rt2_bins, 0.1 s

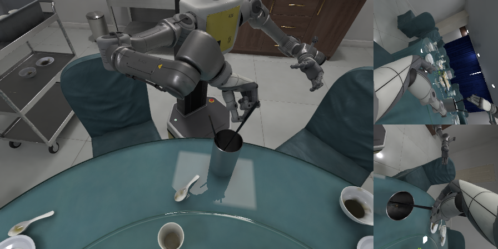R 640 -404 1042, 57 -6 -82, -3 100 -9, 0, tips 18 43 123, 19 60 124, 7 47 73, -11 44 65. L 578 60 961, 6 -99 16, -97 -1 26, 104, tips 9 10 133, 25 -112 135, 7 -113 135, -11 -113 131. Camera 844 -750 1451, -53 38 -76, 59 81 -1

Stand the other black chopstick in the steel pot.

0 127 128 115 128 128 128 254 128 128 128 128 128 128 128 128 128 128 128 128 128 128 128 128 128 128 0 128 128 128 128 128 128 128 128 128 128 128 128
